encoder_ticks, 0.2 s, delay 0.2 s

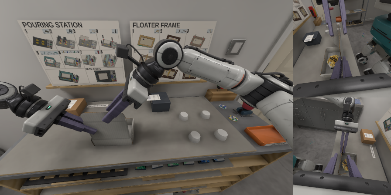R joints 91 32 -71 110 101 -65 -4, 417 60 1051, 8 68 -73, 99 -12 0, 38. L joints 107 61 -111 102 145 -62 -74, 428 136 972, -10 -76 -64, -99 13 0, 6. Torso joints 305. Base. Head -12 35. Camera 156 -17 1290, 80 -16 -58, -20 -98 0
3087,2415,1244,3298,3198,1306,2003,38,3270,2746,791,3213,3693,1346,1210,6,305,0,0,2048,1917,2452

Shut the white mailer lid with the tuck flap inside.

3173,2353,1237,3294,3223,1271,2090,38,3271,2746,791,3212,3694,1346,1212,0,304,0,0,2048,1918,2452
